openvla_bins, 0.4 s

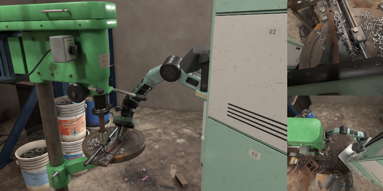R -132 228 1206, -27 86 -44, -92 -10 38, 17. Camera 627, -2 -95 -31

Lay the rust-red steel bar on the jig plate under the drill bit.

128 128 127 128 128 128 0
